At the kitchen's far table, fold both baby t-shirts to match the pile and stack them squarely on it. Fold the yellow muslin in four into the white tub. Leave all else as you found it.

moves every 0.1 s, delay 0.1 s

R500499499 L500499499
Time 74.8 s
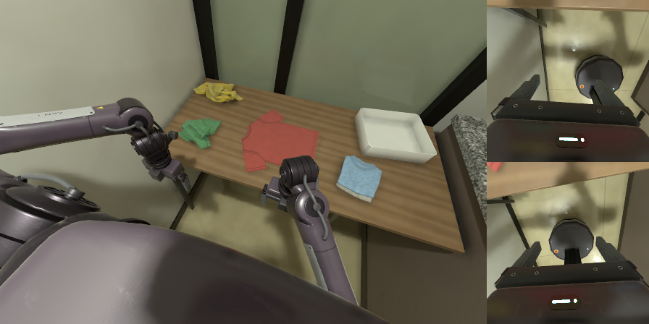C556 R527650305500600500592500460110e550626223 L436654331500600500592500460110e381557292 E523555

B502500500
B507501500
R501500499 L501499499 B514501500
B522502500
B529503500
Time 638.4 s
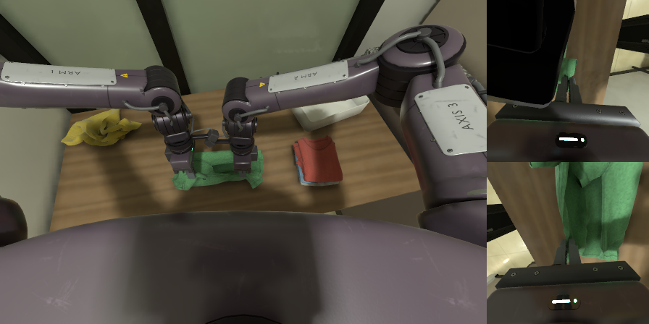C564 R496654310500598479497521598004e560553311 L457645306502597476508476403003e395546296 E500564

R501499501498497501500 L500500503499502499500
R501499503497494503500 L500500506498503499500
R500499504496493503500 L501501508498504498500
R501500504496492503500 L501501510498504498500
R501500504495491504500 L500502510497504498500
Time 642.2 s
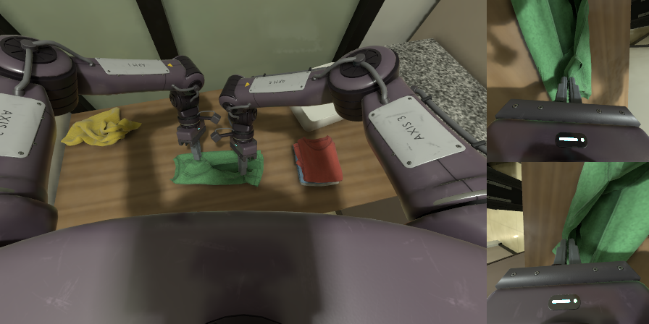C564 R496661314499586450459545579004e547560310 L456657326504589455478457412003e415554307 E500564

R501495495505504501500 L501487486504495500500e479490493
R501495495506504501500 L501487485504494501500
R501495495506504500500 L501487484504494501500
R501496494506504499500 L501488484505493501500
R501497494506504499500 L501488483505493502500
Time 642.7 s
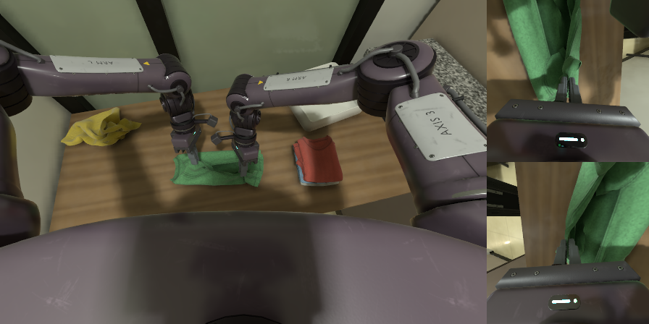C564 R496659312495591459465537586004e556558311 L456651320507593463487464408003e405549303 E500564

R501497494507505499500 L501488482505493502500
R501497493507505499500 L502490482505493502500
R501497493507505499500 L502492482505493502500
R500498493507505499500 L501495481505492502500
R500498493507504499500 L501497481505492502500
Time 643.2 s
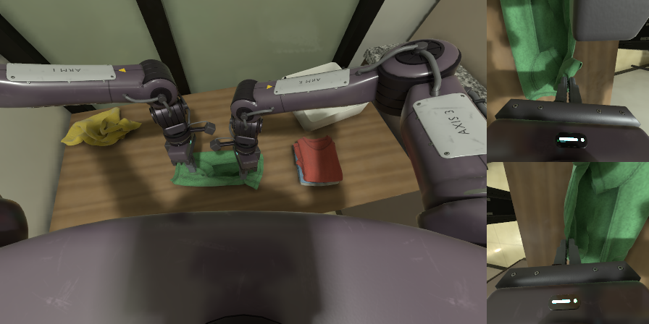C564 R496658309494596473475525593004e564557310 L457646309508596475503475403003e392548294 E500564

R501500492507504498500 L501500480504493503500
R501501492507504498500 L501502480504493503500
R501502492507504499500 L501503480504492503500
R501503492508503499500e500500500 L501504480504492503500e497501498
R501504491508503499500e496498501 L502505481504493503500
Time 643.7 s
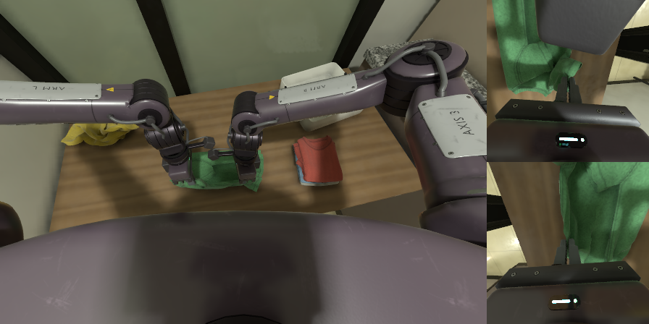C564 R496659305495599487482512598004e566558310 L457647299506599484519483403003e389549291 E500564

R500505491507503499500e495500501 L502505482504493503500
R500505492506503499500e497505500 L501505482503493503500
R501505492506503499500e496504500 L501505483503493503500
R501506492507503499500e494505500 L501507485503494502500
R501506493507502499500 L501508486503494501500
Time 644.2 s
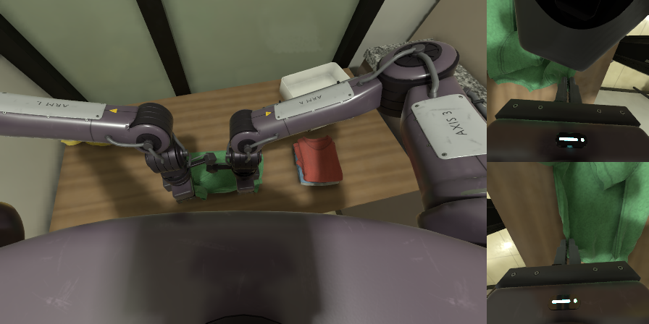C564 R496661302497600499487501599004e564558311 L457650291503600490531490405003e389551291 E500564

R501506493505502499500 L501509486503494501500
R501507493505502499500 L501510487503494501500
R501507493505502499500 L501510489503495501500
R500506494504501500500 L501508491502496501500
R501503496503500500500 L501505494
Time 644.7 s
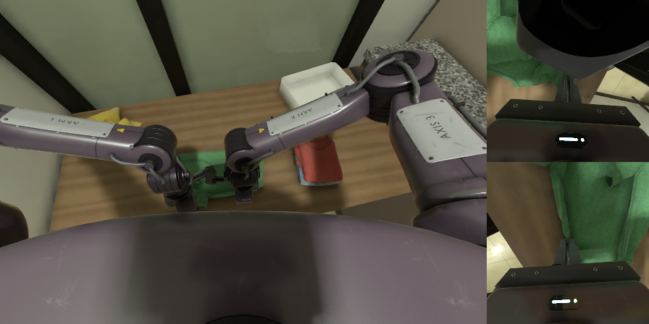C564 R496665298499600509491491599004e560561311 L457656284502600496541496409003e390556292 E500564

hold
R501500499500500500500
L501499499
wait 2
R500499500
R500500500 L501500500
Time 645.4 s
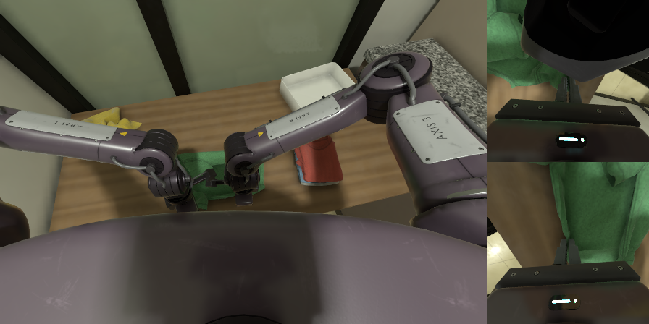C564 R496666298499599510491490599004e559562310 L458657284502600496542496409003e390557292 E500564

hold
hold
hold
R501499499500500500514
hold
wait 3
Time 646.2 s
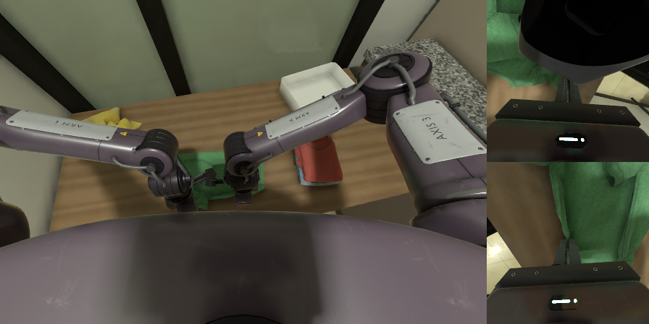C564 R496666298499599510491490599010e559562311 L458657284502600496542496409003e390557292 E500564

hold
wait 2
R501500492
R501500486500500500504
R502496485
R504490488500500500506
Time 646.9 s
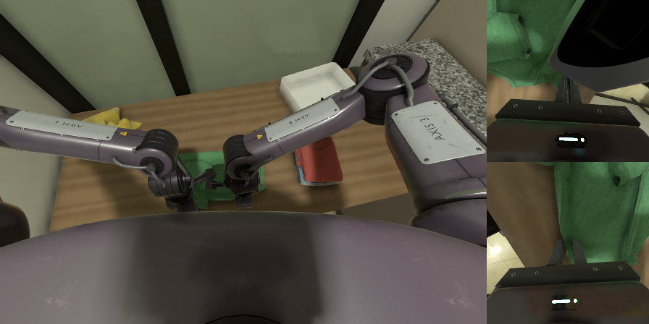C564 R496666295499599510491490599018e558563310 L458657284502600496542496409003e390557292 E500564

R506484493499500500500
R509482496
R513485499499501499500
R515490501e514490500
R519494503499500500500e520490498
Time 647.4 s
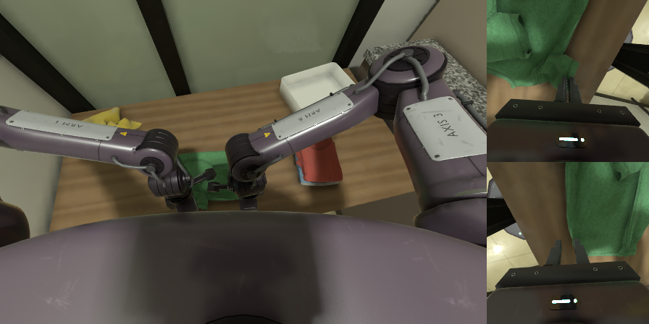C564 R501658292500600509492491599024e564558311 L458657284502600496542496409003e390557292 E500564

R521496504e524491497 L501499499501499501500
R521497505499500500500
R519498505 L501500499500500500500
R512499503
hold
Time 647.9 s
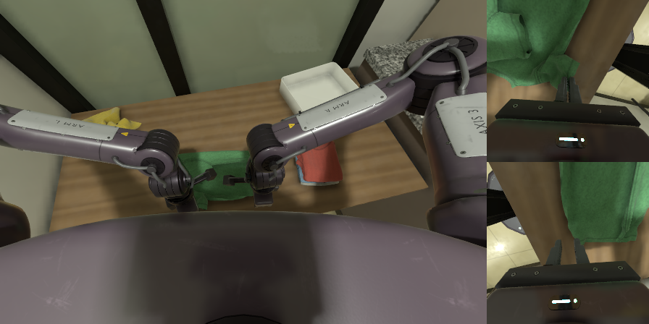C564 R510657295500600507492493599024e573555309 L458657284501600497543497410003e390557292 E500564

L500499499
hold
hold
hold
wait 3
R498500504500495500503
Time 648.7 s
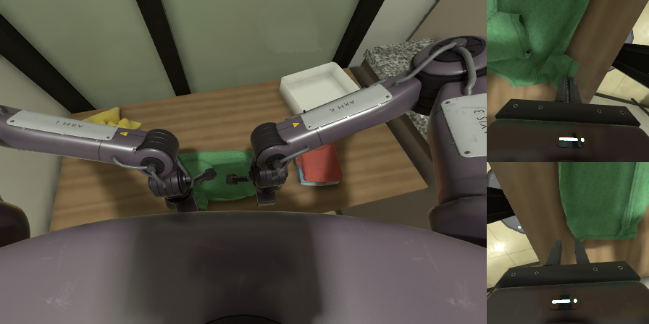C564 R511657295500600507492493599024e574555309 L458657284501600497542496410003e390557292 E500564

R496501509500490500500
R495504510501487501500
R495507510501485501500
R496509507501484500503
R498512505501485500500
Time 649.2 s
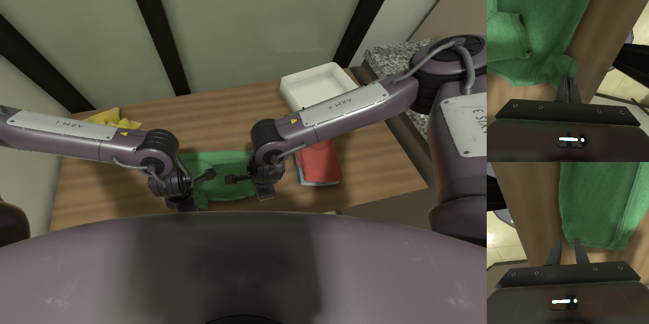C564 R509659300498600508473492596027e574555309 L458657284501600497542496410003e390557292 E500564

R499519502500490500500
R500522500500495500500e495511500
R501514499e497507500
R500504499501500501497e500501500
hold
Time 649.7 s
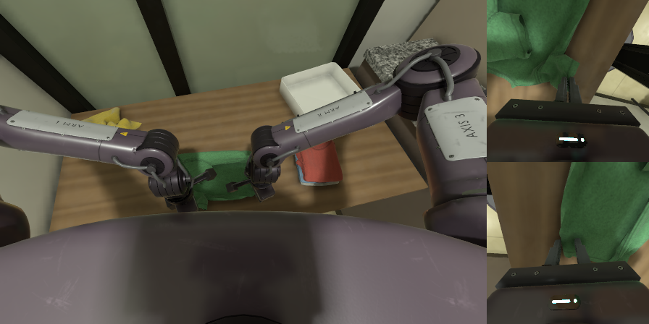C564 R508668301497600508458492590027e571558309 L458657284501600497542496410003e390557292 E500564

R501499499500500500500
R501499499500500500496
R500499500500500500500
R501499499500500500503
R501499499
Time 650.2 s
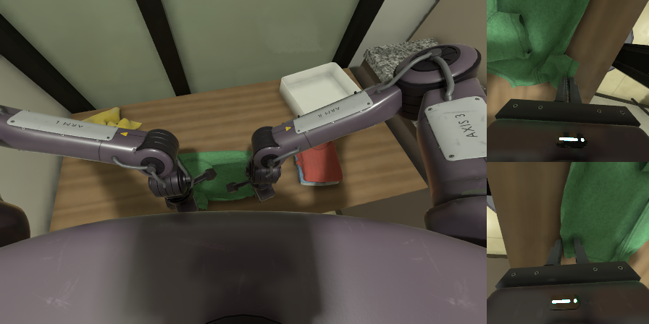C564 R508668301496600508458491590023e571558309 L458657284501600497542496410003e390557292 E500564

hold
hold
hold
R500501499
R500502499
R501502499
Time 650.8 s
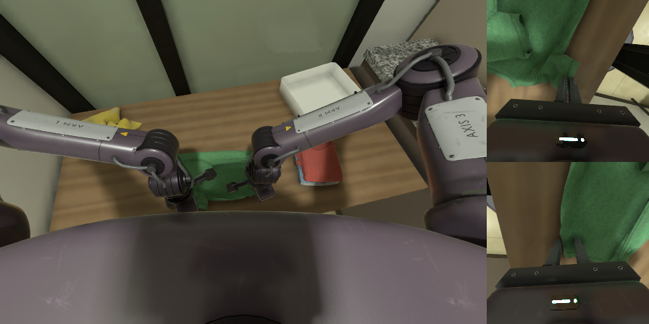C564 R508668301496600508458491590026e571558309 L458657284501600497542496410003e390557292 E500564

R501502499
R500503499
R500503499
R500503500
hold
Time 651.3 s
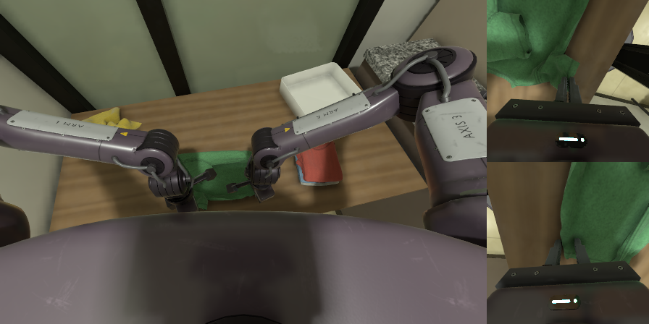C564 R508669301496600508458491590026e571559309 L458657284501600497542497410003e390557292 E500564

R501502499
hold
hold
hold
R500502500500500500494
hold
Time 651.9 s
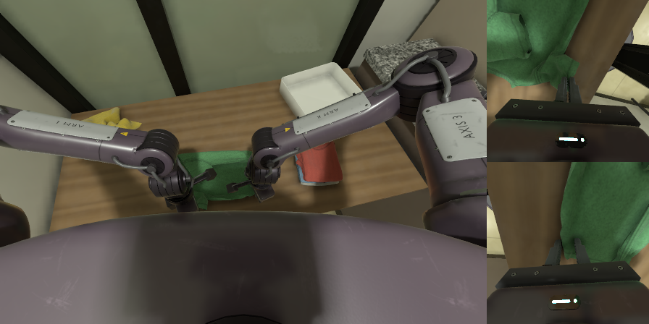C564 R508669301496600508457492590026e571559309 L458657284501600497542497410003e390557292 E500564

R500502501500500500490
R500502502
R500501502501500500493
R500502502
R500502501500500500497
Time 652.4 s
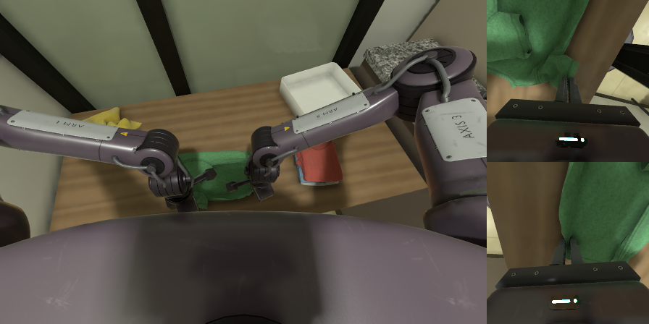C564 R507669302496600508457492590009e571559309 L458657284501600497542496410003e390557292 E500564

R500502502
R500502502
hold
R500502501
R500502501
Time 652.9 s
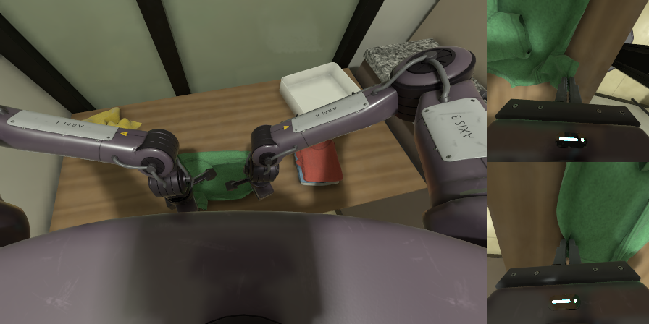C564 R507669303496600507457492590004e571559309 L458657284501600497542497410003e390557293 E500564

hold
hold
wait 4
R500499501499502500500 L501497503499502500500
R501495502498503499500 L500494508498504499500
R501492502497504498500 L500493510498505499500
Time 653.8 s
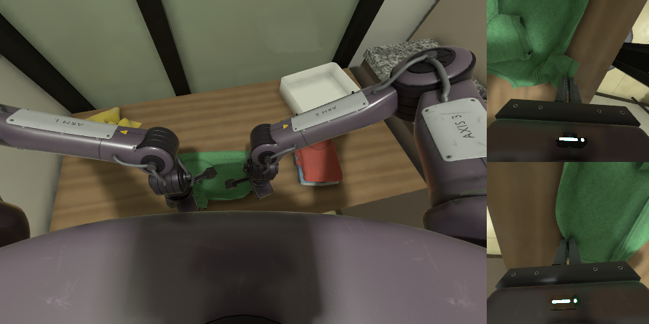C564 R507668304497600506459494591004e571559309 L458655286502600495540495408003e390556292 E500564

R500491501497504498500 L500493510498505499500
R501492501496504498500 L500492510498506499500
R501493501495504499500 L500492511497506499500
R500494502495504499500 L500492513497506499500
R501495502495504499500 L500492513497507498500
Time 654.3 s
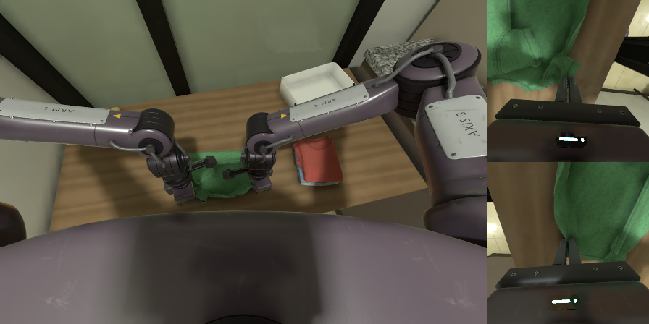C564 R507665305500600498467502594004e570557310 L457652292503599490529489405003e389552291 E500564

R501496502494505499500 L500492513497507498500e502492502
R501496503494505499500 L500492514496507498500e503491505
R501496503494505499500 L501492514496508498500
R501497504494505499500 L500493515496508498500
R500497503493505499500 L500495515496508498500
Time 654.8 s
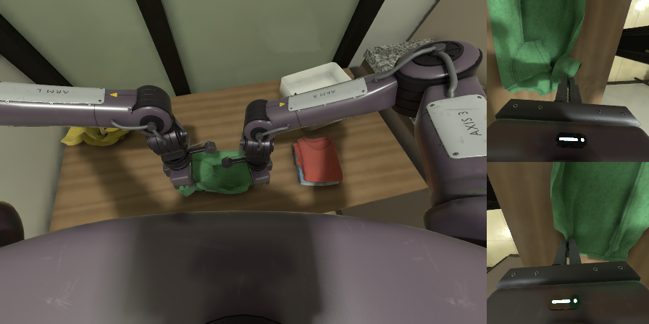C564 R507663307502599486476514596004e570557309 L457647300505598482514481403003e390548293 E500564

R500497503493505499500 L499496515496507498500
R501498504493505500500 L499499515496507499500
R501498504493505501500 L500501515495508499500
R502498505493505501500 L500503515495508499500
R502499505494506500500 L500504515495508499500
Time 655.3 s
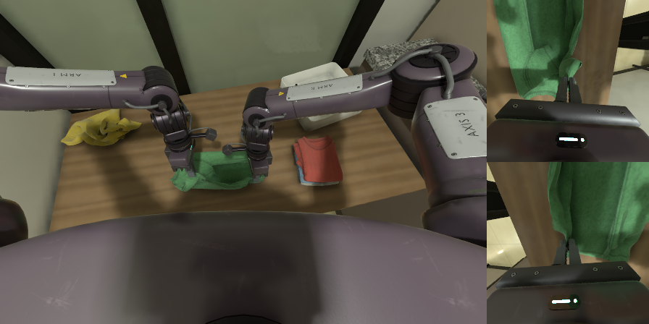C564 R507662309500596473484526595004e569558309 L457647309505596473501473404003e394548296 E500564

R501499504494506500500 L500505515495507498500
R500499504493505501500 L499506515495507498500
R500500505493504501500 L499507515495507499500
R501501505494504500500 L499509515495506500500
R501502504494504500500 L499511515495506500500
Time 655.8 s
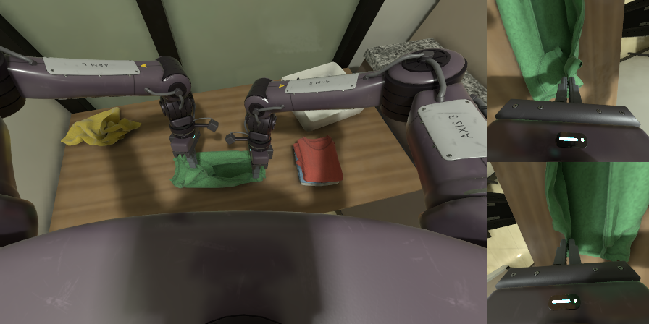C564 R507662312496592462493538592004e568560309 L456651318503593463487463408003e403549302 E500564

R500503504494504501500 L499512514495506500500
R500503504495504501500 L500513513496505500500
R501503504495504501500 L500513511497505500500
R501503503495503501500 L500512509497505500500
R500504503495503501500 L499513508497504500500
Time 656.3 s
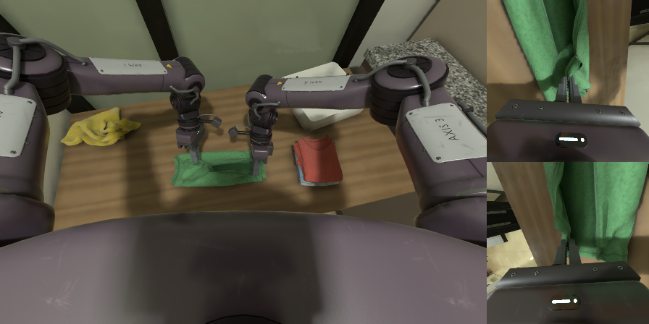C564 R507663315491587452499548588004e564563309 L455658325499589455477456413003e416554308 E500564

R500504503495502501500 L499513507498504500500
R500504503496502501500 L499511506498504500500
L500506503
hold
hold
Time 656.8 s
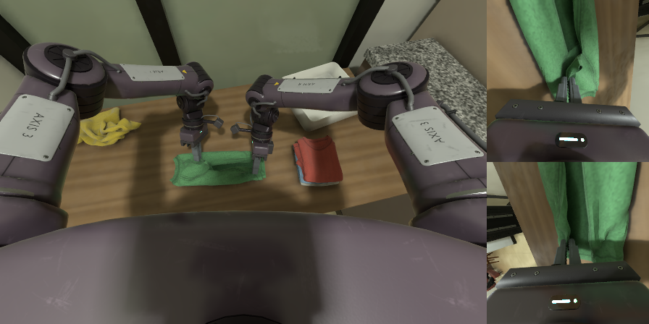C564 R507666317489584447501554584004e560566309 L455664329496587451472452417003e427559310 E500564

hold
hold
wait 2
L499500498
L499500497
hold
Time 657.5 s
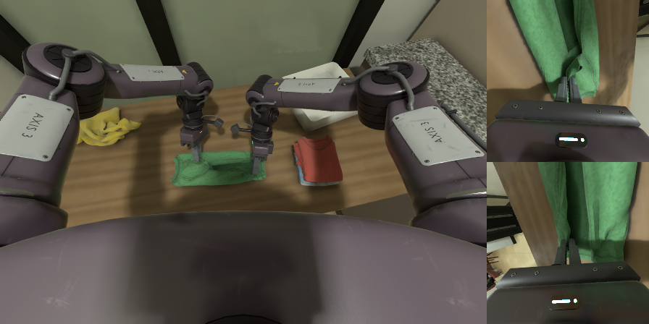C564 R507665317489584447501554584004e560566309 L455664329496587451472452417003e426559310 E500564

L500499498
hold
hold
R501499498500500500514 L500499498500500500515
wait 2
R500500499
hold
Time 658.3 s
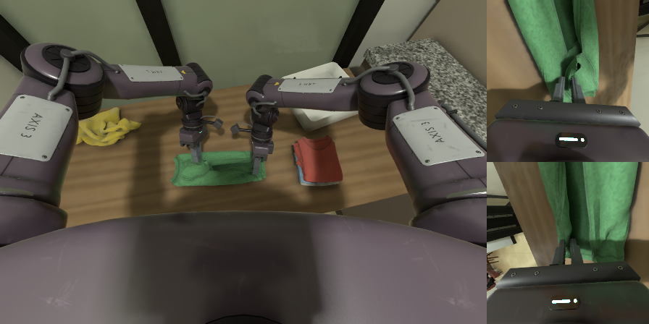C564 R507665317489584447501554584016e560566309 L455664328496587451472452417018e426559310 E500564

L500499499
hold
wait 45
R501499501501500500500 L501499502501499500500
R501499505503500499500 L501500505502499500500
R500499507504499499500 L501500506504499500500e503497502
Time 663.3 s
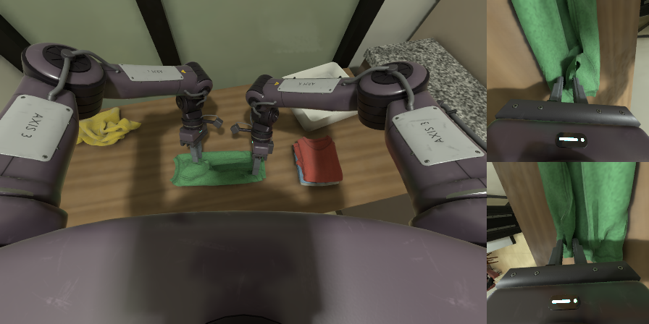C564 R507666318489585448502552585018e560565309 L455664330497588452473453416018e427559310 E500564

R500500506504499499500 L501500507504498500500
R500500506504500499500 L501499507504498500500
R500499506504500499512 L502499506505498499512
R501497505505499499500 L501499505506497499500
R500495504507499499500 L499497504507497500500
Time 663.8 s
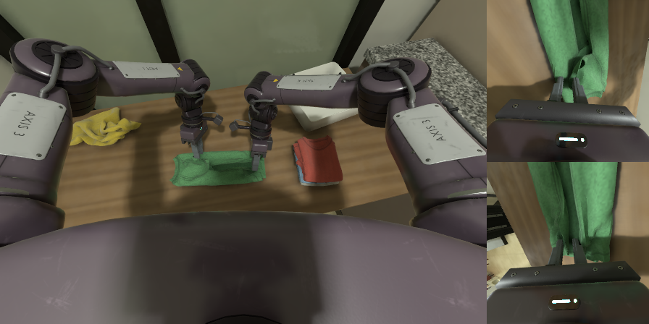C564 R507665322492589455501545589018e560564310 L455664334499592460476461411018e423557309 E500564

R500489504509499498500 L500491503508496500500
R500482503510499498500e510482501 L500484502508494500500
R501479503511499498500 L499481502509494500500
R501481502510499498540 L499482502509494501540
R500489501509499498540 L498488500509494501540
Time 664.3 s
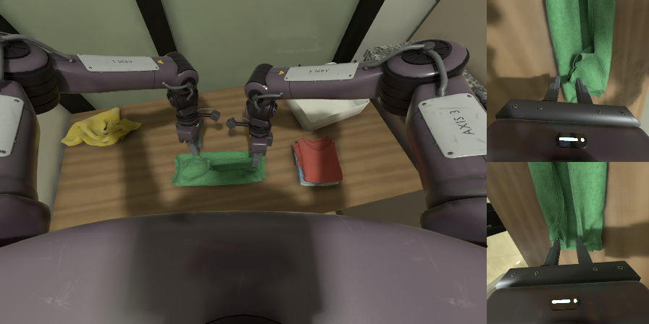C564 R507657325496596473501527596044e567556310 L455657336502597476486476404044e411551306 E500564

R500496502509499499540 L497495497508495501540
R500499501508498499526 L494499493507495501532
R500499500508498499500 L492500489506495501500
R500499498508499499500 L490500485506496501500
R500499498507499499500 L489499483506496502500
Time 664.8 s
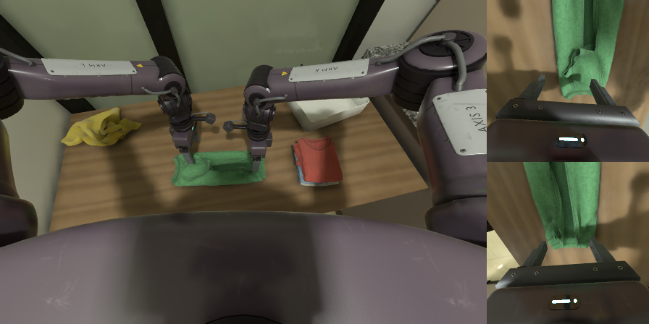C564 R507656325498599488499512599084e569554309 L451656332502599489495490401090e400550299 E500564

R500499498506499499500 L489499482506496502500
R500499497506499500500 L490499482505496501500
R500500497506499500500 L490499482504497501500
R500500498505499499500 L491500483504498501500
L495500489
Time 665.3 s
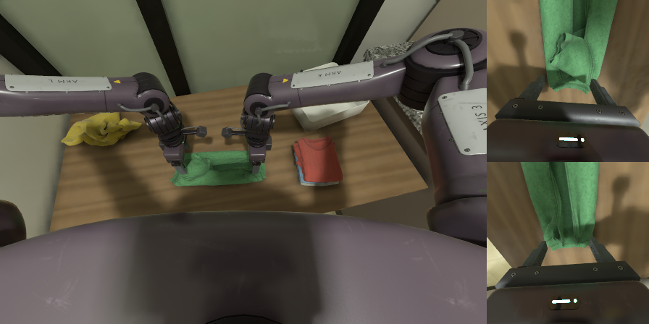C564 R506656325500600498497502600084e570553310 L446656324500600498502498400090e391549294 E500564

L498499496501499500500
R501500499
hold
hold
hold
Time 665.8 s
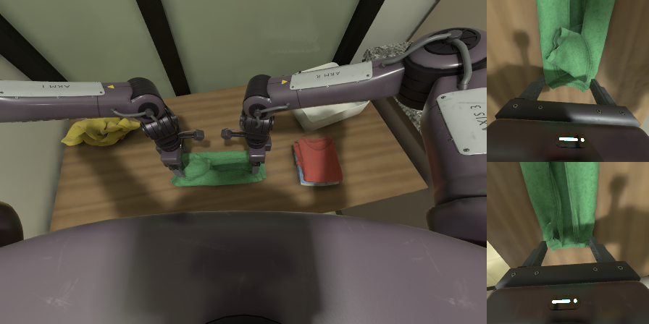C564 R506656325500600500497500600084e570553310 L445656322500600500503500400090e389549291 E500564

L501499499
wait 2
R501505499 L501506499
R501512498 L501512499
R501517498 L501516500e507507506
R501518499501501501500 L501518500500501500500e508506507
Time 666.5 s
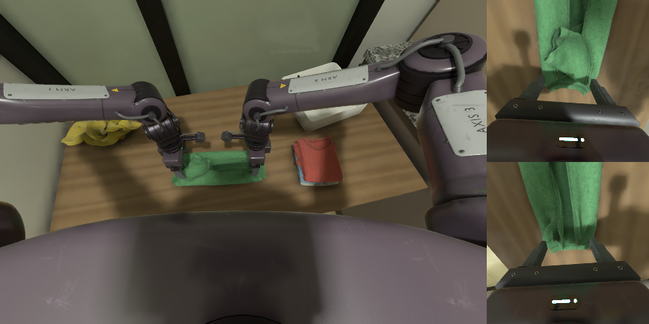C564 R507661324500600499497501600084e569556310 L445661323500600500503500400090e390551293 E500564

R501516499 L501517499
R501513498 L501513499
R500507499 L500507499
hold
hold
